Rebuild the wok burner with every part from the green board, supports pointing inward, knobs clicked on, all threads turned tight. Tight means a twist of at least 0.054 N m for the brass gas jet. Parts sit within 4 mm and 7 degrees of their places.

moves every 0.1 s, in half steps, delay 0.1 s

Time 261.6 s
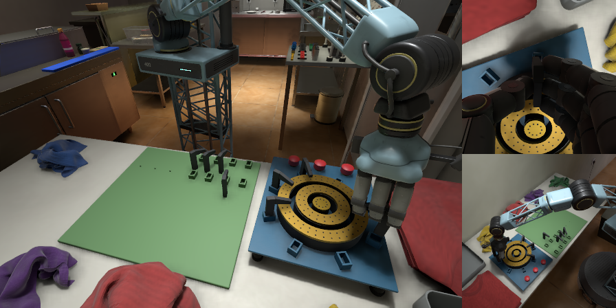C537 R574593328511598486436497424005t500483676i530512679m500512678r470512678e509487431

R496508499494508504500
R497510501494508504500
R497510501
R497510501
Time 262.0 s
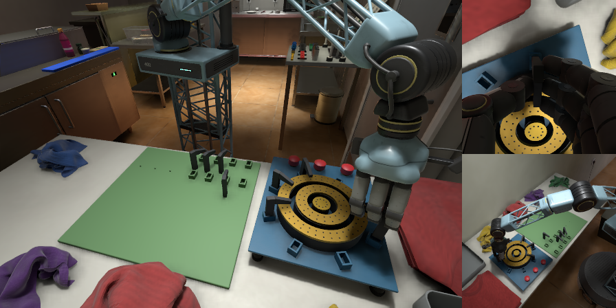C537 R574595327509598483432493427005t500483676i530512679m500512678r470512678e512488432

R497510501
R499510502
R499510502t500514494m500492496
R499510502
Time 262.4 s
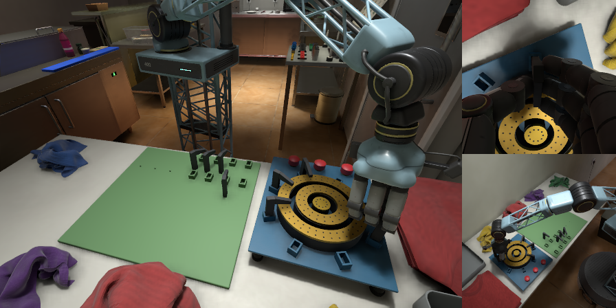C537 R573598327509598483432493427005t500483676i530512679m500511678r470512678e512489432

R500510500
R500510500
R498510499
R497510501
